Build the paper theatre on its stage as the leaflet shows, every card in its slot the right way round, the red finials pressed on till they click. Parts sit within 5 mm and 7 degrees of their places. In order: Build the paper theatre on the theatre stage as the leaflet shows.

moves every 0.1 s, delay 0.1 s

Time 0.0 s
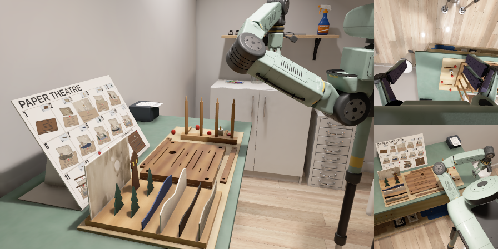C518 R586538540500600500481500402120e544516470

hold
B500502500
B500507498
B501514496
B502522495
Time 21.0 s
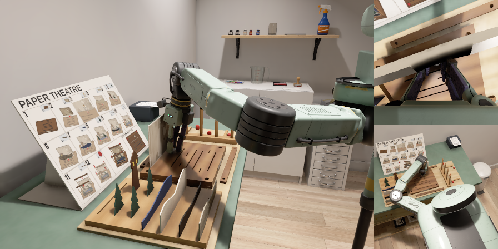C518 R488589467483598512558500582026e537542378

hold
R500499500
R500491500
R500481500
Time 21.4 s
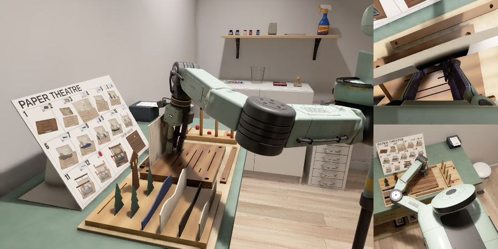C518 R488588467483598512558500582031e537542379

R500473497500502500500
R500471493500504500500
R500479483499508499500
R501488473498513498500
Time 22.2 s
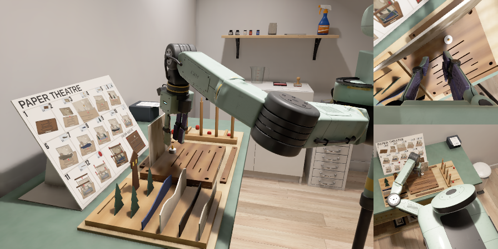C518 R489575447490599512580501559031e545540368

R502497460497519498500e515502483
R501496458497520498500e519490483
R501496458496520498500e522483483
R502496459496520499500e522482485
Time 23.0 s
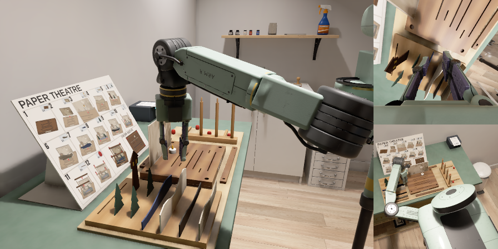C518 R491573413499600506600500507031e561532356

R501503460496519500500
R501507461497518500500e517500489
R501518467497515500500e518496490
R501528474498512500500e515503490
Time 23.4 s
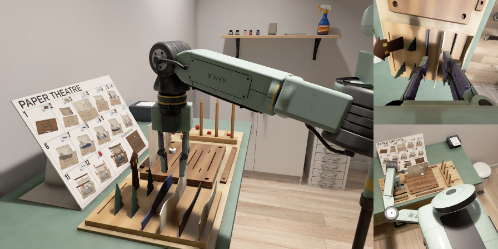C518 R492576398500600502598500482031e569532352

R501535484498509500500e508514491
R500536490499505501500
R500528496
R500518499
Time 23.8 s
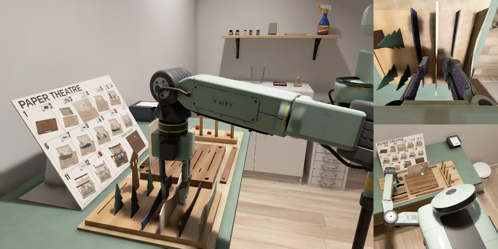C518 R492590393500600500596500473031e571538348

R500508500
hold
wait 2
R500500500500500500469
hold
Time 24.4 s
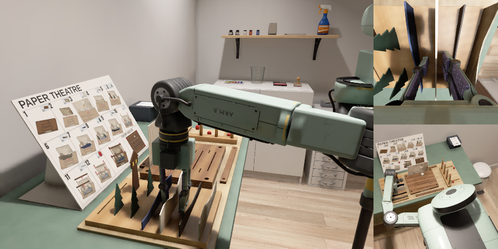C518 R492592393499600500596501474031e571539348

hold
hold
hold
hold
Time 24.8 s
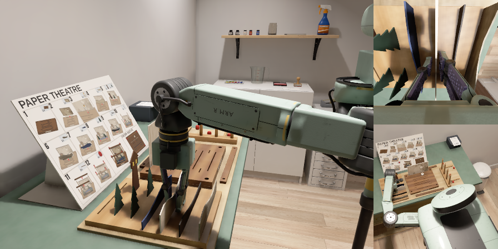C518 R492592393499600500596501474008e571539348

hold
hold
R500495500
R500487500
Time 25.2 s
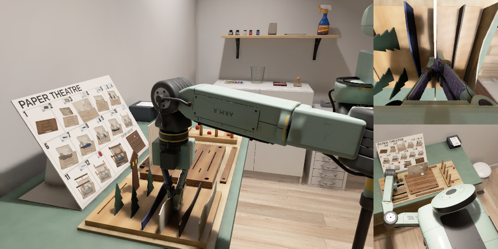C518 R492592393499600500596501474002e571539348

R500478502
R500472506
R500473516
R501479531
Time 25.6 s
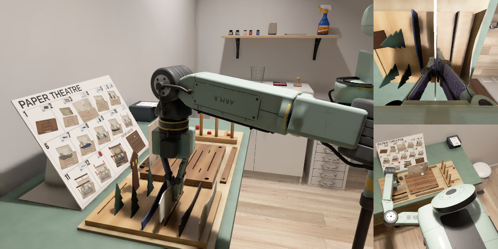C518 R492583394499600500597501474002e570534350

R501487543
R501489549
R501490552
R501492554
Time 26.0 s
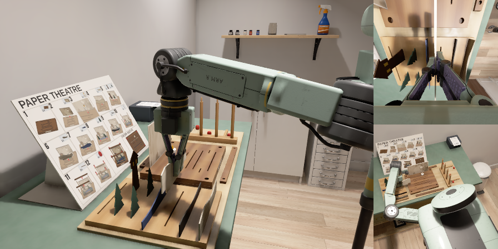C518 R492577412500600500596500474002e561529357

R501498553
R501504554
R501509553
R501511554
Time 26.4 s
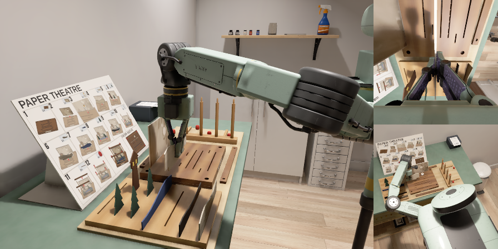C518 R492576434500600500596500474002e550527368

R501512550
R501511543500500500500
R501512533
R501512521
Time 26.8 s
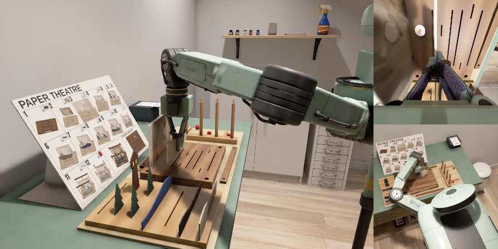C518 R492581454500600499596500474002e540528379

R500510509
R500505503
hold
hold
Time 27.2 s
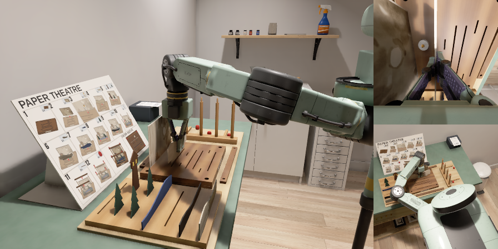C518 R492585458500600500596500474002e539529381

hold
R500503500
R500507500500501500500
R500510500
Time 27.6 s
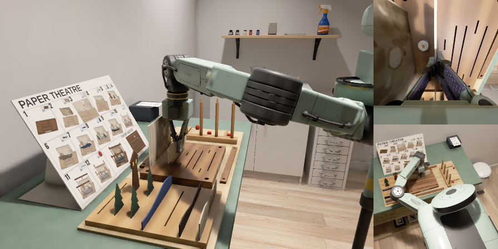C518 R492586458500600500596500473002e539529381

R500510500
R500509500
R500507500
R500504500
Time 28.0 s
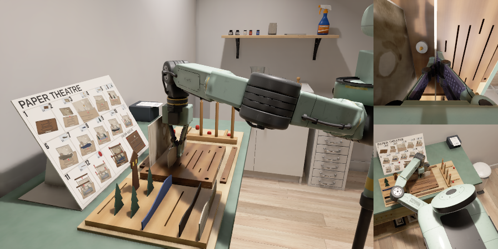C518 R492590458500600500596500473002e538531380

hold
hold
R500500500500500500514
R500500500500500500504
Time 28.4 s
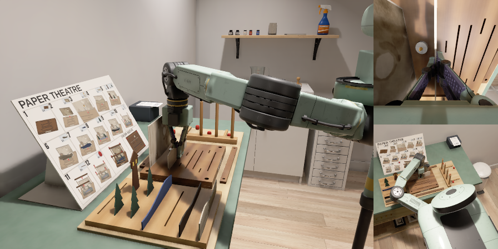C518 R492590458500600500596500473002e538531380

R500495500
R500487500
R500474500
R500463499
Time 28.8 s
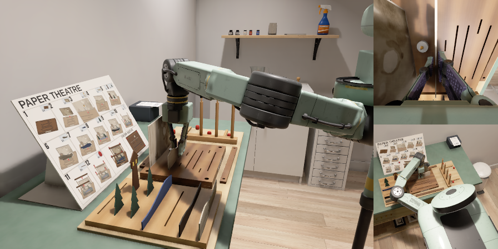C518 R492585458500600500596500473010e539529380

R498460496
R494465489
R486473478
R479481466
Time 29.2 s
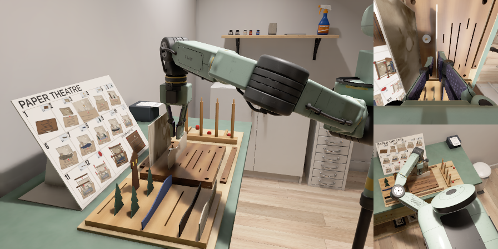C518 R490570453500600500596500473010e541523380

R475486457
R473487453
R473487453
R473487454
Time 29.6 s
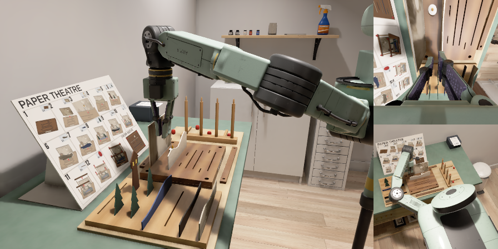C518 R480564435500600500596500473010e545523375

R473487454
R474488456
R477492462
R482500471
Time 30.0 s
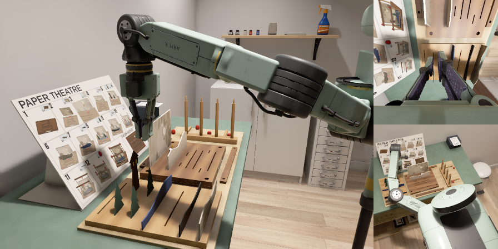C518 R469559416500600501596500473010e546523375

R489514482
R494531491
R498540497
R500541499
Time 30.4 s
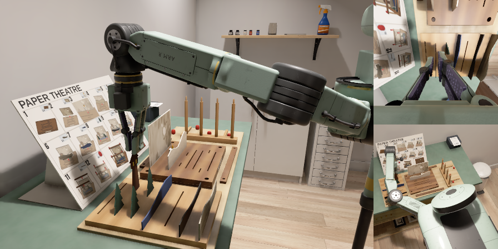C518 R466570411500600500596500473010e545529372

R500532500
R501523500
R500513501
R500505500
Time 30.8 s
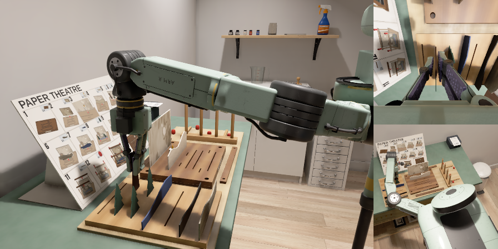C518 R467580411500600500596500473010e546533370

hold
hold
R500499500500500500490
hold
R500500500
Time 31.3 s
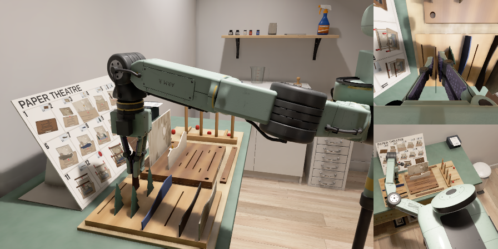C518 R466580411500600500596500473007e546533370

hold
R500495500
R500487500
R502476501
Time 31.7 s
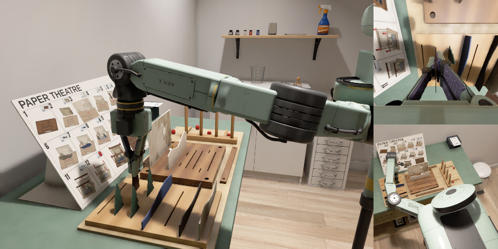C518 R466579411500600500596500473002e546532370

R507468502
R516466508
R528470515
R537482523
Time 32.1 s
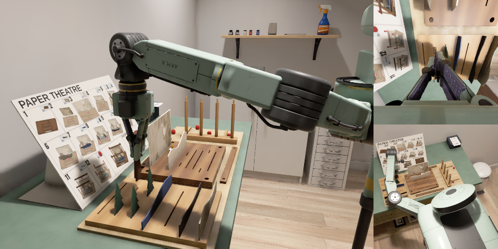C518 R471567414499600500596501473002e549526370

R540497530
R538508537
R534512542
R529513544
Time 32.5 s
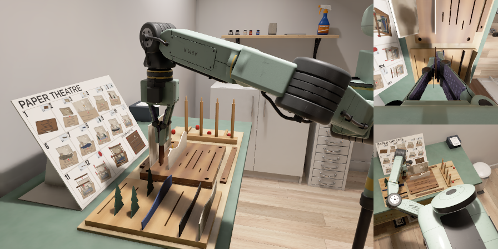C518 R486566427499600499596501473002e551524368

R522514543
R513514533
R507514521
R503510510
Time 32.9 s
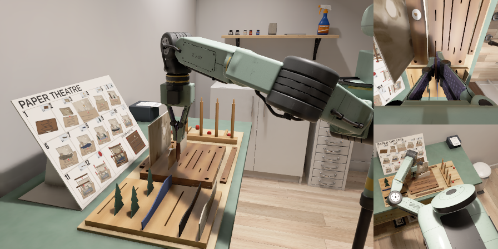C518 R494571443500600499596500473002e547524372

R501505504
hold
hold
hold
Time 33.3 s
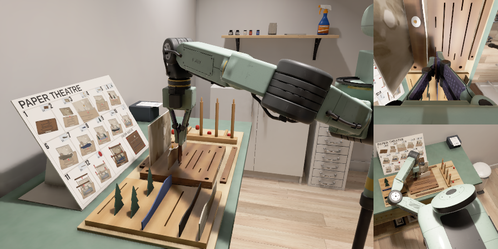C518 R494573444500600500596500473002e547525372

R500504500
R500508500
R500510500
R499510500
R499509500
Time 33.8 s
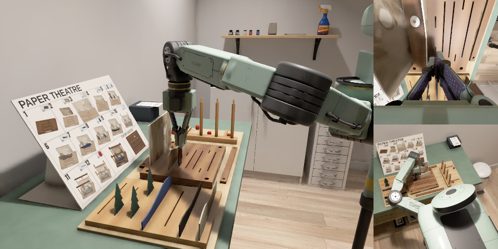C518 R494576444500600500596500473002e547527372

R500508500
R500505500
hold
hold
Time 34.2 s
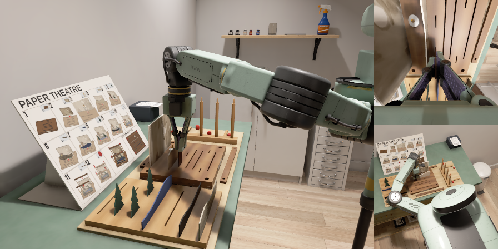C518 R494578444500600500596500473002e546527371

R500502500500499500514
R500502500500499500504
R500497500500500500500
R500486500
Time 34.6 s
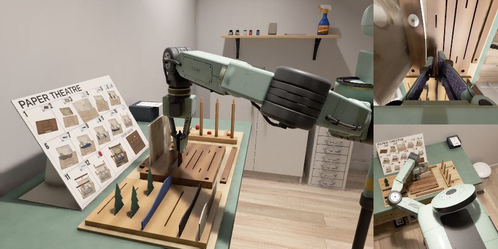C518 R494579444500600500596500473010e546527371

R500474500
R500463500e505480506
R500459500
R499461498
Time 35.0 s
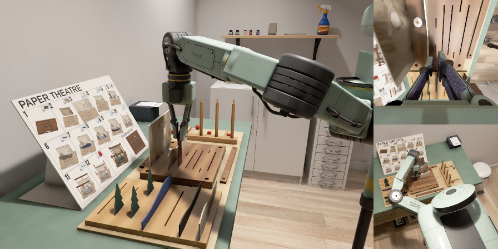C518 R494565444500600500596500473010e548520373

R495473492
R490488482
R485502471
R479511461
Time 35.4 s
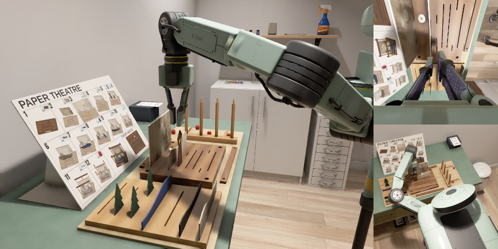C518 R491558438500600500596500473010e550519372

R476515456
R475516453
R476517454
R478517459
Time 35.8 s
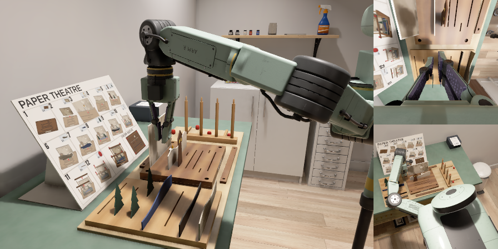C518 R481565419500600500596500473010e552525367

R482521468
R489529480
R495535490
R498537496
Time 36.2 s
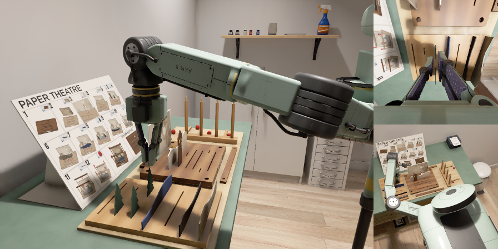C518 R476576409500600500596500473010e553531363

R500531500
R500522501
R500512501
R500505500
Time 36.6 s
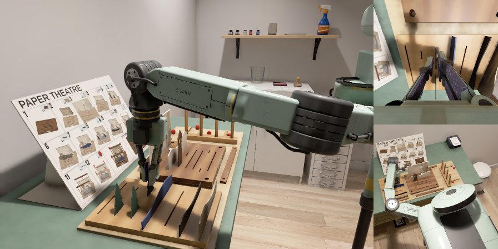C518 R476586409500600500596500473010e553536362

hold
hold
R500499500500500500490
hold
R500500500
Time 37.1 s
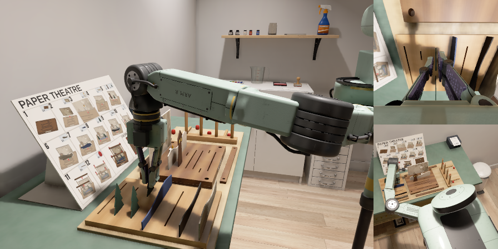C518 R476586409500600500596500473007e553536362

hold
hold
hold
R500499500
